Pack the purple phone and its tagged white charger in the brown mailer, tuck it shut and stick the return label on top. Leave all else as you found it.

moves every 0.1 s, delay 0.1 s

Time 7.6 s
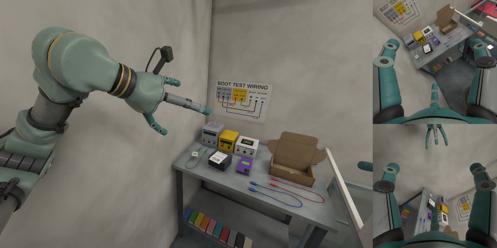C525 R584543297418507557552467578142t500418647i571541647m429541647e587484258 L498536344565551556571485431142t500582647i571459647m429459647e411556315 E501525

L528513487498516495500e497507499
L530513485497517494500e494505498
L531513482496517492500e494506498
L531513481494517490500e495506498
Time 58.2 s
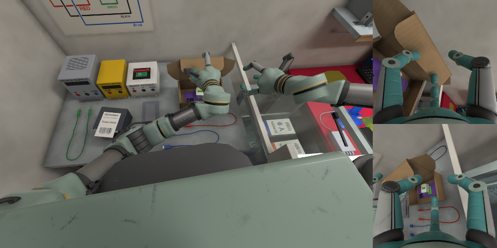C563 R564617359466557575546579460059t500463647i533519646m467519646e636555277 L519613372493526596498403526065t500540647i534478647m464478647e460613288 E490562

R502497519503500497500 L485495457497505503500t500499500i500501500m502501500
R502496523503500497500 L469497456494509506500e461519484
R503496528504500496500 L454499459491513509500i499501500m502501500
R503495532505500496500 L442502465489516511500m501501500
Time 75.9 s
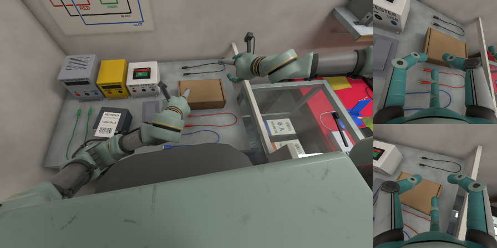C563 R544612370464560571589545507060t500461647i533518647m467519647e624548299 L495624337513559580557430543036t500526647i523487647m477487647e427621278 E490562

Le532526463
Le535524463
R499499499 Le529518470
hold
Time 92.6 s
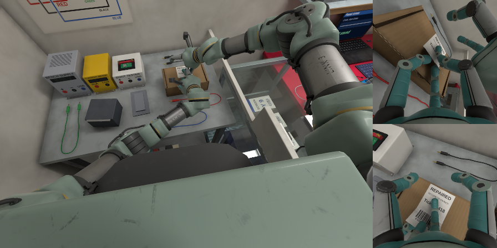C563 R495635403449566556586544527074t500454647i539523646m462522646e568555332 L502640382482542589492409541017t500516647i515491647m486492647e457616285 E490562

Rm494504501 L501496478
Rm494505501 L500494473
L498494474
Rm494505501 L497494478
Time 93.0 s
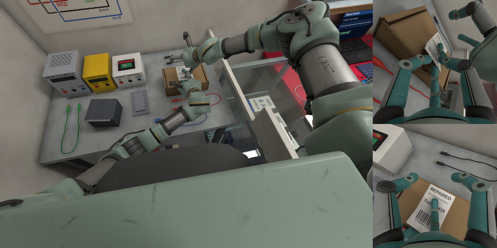C563 R495634403449566556586544527074t500454647i539523646m462522647e568554332 L502639376482542589492409542016t500516647i514492647m486492647e457619282 E490562

Rm493505500 L497495486
L498497492
Rm493505500
hold
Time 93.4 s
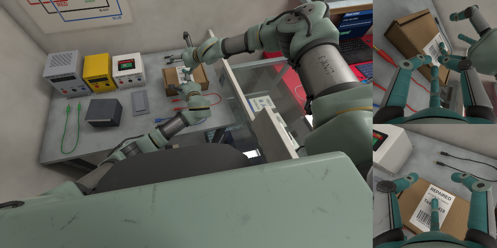C563 R495634404449566556586544527074t500454647i539523646m461522646e568555332 L501638372482542589492409542016t500516647i514492647m486492647e455622278 E490562

Rm493506501
hold
R501500498500501500500 L499498499500501500500t500501500i501499500m499500500
R507494498500506502500m492506501 L498496503498506504500
R515488497498511504500 L496493507496513509500t500503500i503498500m497499500
R524486496496515507500 L493490512493520514500
R530488495493517510500 L491488514491525517500t500503500i503499500m497498500
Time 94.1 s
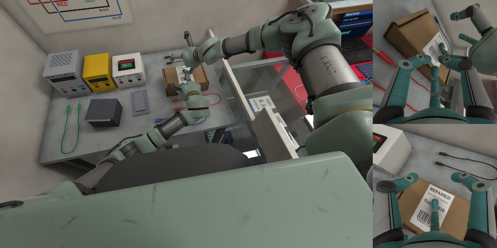C563 R496633403450565557586545523077t500454647i539523646m458525647e570555332 L501638372485543589496410543018t500517647i515491647m485491647e453621279 E490562

R533492495491517513500m503498499 L490487515490528519500t500503500i502499500
R534497494489517514500m506496499 L490486516490530520500t500503500i503498500m497498500
R535500494489517515500m506496499 L490486518490530520500t500503500i503498500m497498500
R534503494489516514500 L490487521490530520500t500503500i503498500m497498500
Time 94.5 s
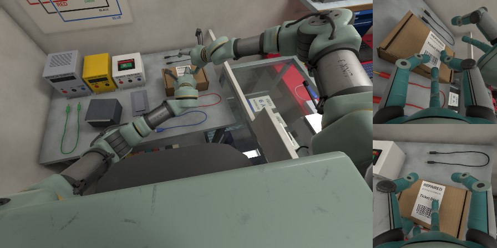C563 R506631402453564561583556504078t500454647i539523646m457526647e581556328 L499635377500550587526416548026t500521647i518490647m482490647e441615287 E490562

R528507495491513512500 L490489529490528518500t500503500i503499500m497498500
R520511495493510509500 L490492538491525517500i502499500m498499500
R512513495495507507500 L489497551493518512500
R507513496496505505500 L490502560
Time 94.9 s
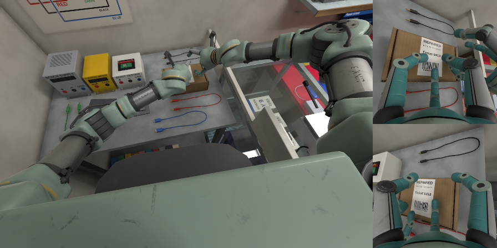C563 R515633401454564561574566486076t500454647i539523646m460524646e589560325 L497633385514560579555429544033t500525647i521488647m479488647e431601298 E490562

R504509497 L492507558
L495511548
L498514531
L499515515
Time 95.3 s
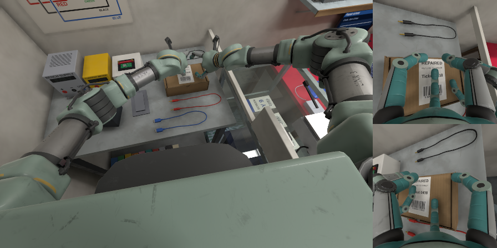C563 R517636400453564561570569481074t500454647i539523646m461522646e590563324 L495635402517564575564435541034t500525647i522488647m478487647e437589306 E490562

L501512498
Rm499503501 L502507485
Rm498504501 L504503476
L504502471
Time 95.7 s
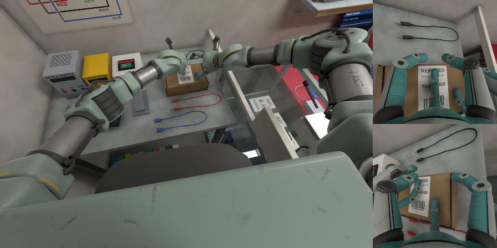C563 R517636400453564560570569480074t500454647i539523646m461521646e590563324 L496638405517563576564434541033t500525647i522488647m480489646e441589307 E490562

L504501470
Rm497505501 L504501470m497497502
L504500470m497496502
L505500470
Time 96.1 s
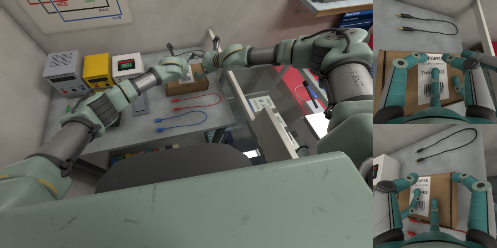C563 R517636400453564561569569480074t500454647i539523646m461521646e590563324 L497639398517563576564434541032t500525647i522488647m480490646e436594304 E490562

Rm497505501 L504500469m497496501
Rm496506501 L505501470
L504501473m496496501
Rm496506500 L503501477
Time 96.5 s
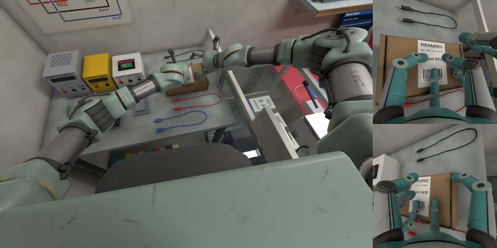C563 R517636400453564560569569480074t500454647i539523646m461522647e590562324 L499639389517563576564434541033t500525647i522488647m479488647e433597301 E490562

L502500484
Rm496506500
Lm496497501
Rm495507500 Lm496497501
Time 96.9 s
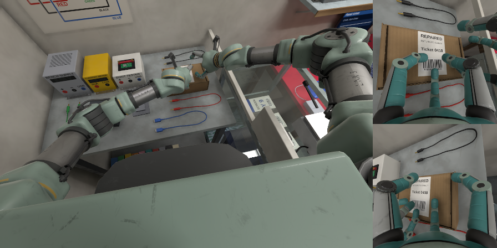C563 R517636401453564561569569480074t500454647i539523646m461522647e590562324 L499639384517563576564434541034t500525647i522488647m479488647e431600299 E490562

Lm496497501
hold
R500500497501500499500t500496500i503502500m492508500 L499498498t500503500i503498500m493495501
R501494489502500498500m491509500 L497489496500499499500m492494501
R504486480504500497500i503502500m491509500 L494478493500498497500t500503500e493500499
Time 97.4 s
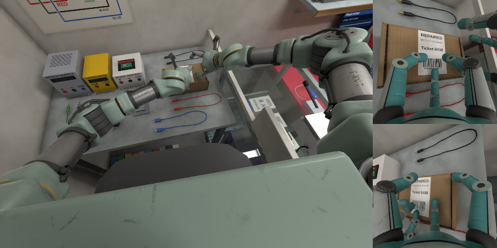C563 R517636401453564561569569480078t500452647i541523646m460523646e590563324 L499639384517563576563434541036t500526647i523487647m478488646e431600299 E490562

R510477468504502499500t500496500i504502500m488511500 L487468484501495496500t500505500i504498500m490493500
R517470461504505501500i504502500m490508499 L480462473501493494500t500504500m496498500
R522465455502509504500t500494500i506503500m494503499 L474461462502490493500t500506500i505497500
R526464452501511505500t500494500i505503500m500497500 L469461455502488493500m500501500
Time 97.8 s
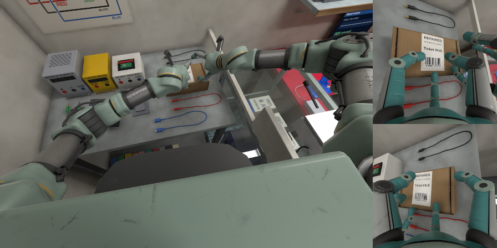C563 R521629390456562565569570480095t500447647i546526647m448533646e602563317 L495629377516562577557431544050t500532647i528484647m469482647e425602296 E490562

R528464450500512506500t500493500i506503500m500497501 L467463451502487493500t500506500i506497500m497499500
R529464451499512507500i504503500 L466464450502487493500t500503500i503498500m498500500
R528466452499512507500t500495500i505503500m497500500 L466465450502487493500t500506500i506497500m495497500
R527468454499511507500m498500500 L467466452502487493500t500503500i503498500m498499500
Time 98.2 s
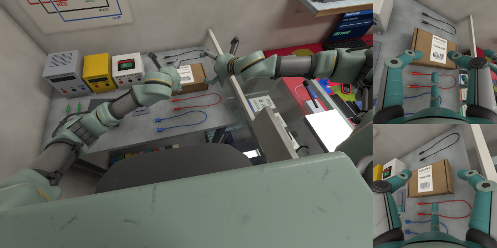C563 R529619378460560569562573473103t500441647i551529647m448531647e612562310 L486620365511560579547427549058t500537647i532482647m467481647e420605292 E490562

R524471458499510506500t500494500i506503500m495502500 L471469457502489494500t500507500i506496500m494496500
R521474464500509505500t500498500i503501500m498501500 L475474463502490495500t500503500i503498500m497499500
R515480473500507504500t500490500i509505500m492505500 L481481473501493496500t500510500i509495500m491495500
R510486481500505503500t500483500i514508500m486509500 L487487481501495497500t500516500i515492500m485492500
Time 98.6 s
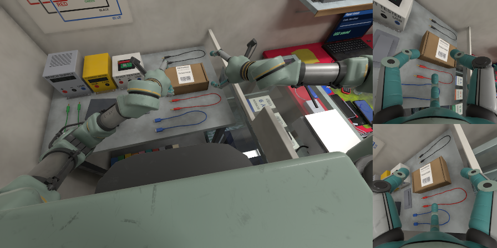C563 R536611366464558573554577466113t500436647i556532647m444532647e621560301 L477611353506558582537423552070t500543647i537478647m463479647e416611286 E490562

R505492489t500487501i514508500m486509500 Lt500523500i520488500m480488500
Rt500492500 Lt500526499i523487499m477487499
Rt500497499 L498498498500499500500t500522500i521488499m479488499
L499498498t500512500m486492499
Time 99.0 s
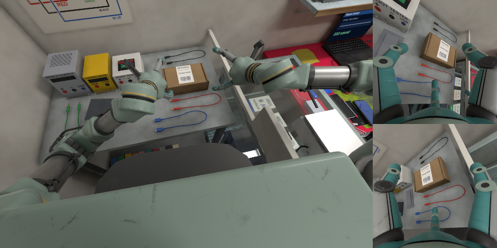C563 R538609363465557574551578464142t500420647i571541647m429541647e624559298 L475609350504557582534422553125t500572647i561465647m439465647e416613283 E490562

R499498498 Lt500508499
hold
Lt500502499
hold
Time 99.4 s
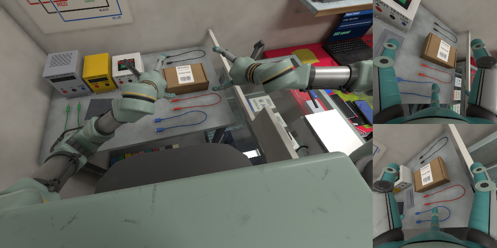C563 R538609362465557574551578464142t500418646i571541647m429541647e624559298 L475609350504557582533422553142t500583646i571459646m429459646e417613283 E490562

hold
hold
hold
hold
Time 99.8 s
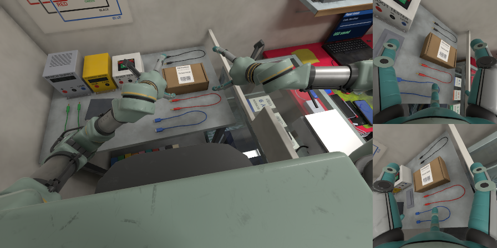C563 R538609362465557574551578464142t500418646i571541647m429541647e624559298 L475609350504557582533422553142t500582646i571459646m429459646e417613283 E490562

hold
hold
hold
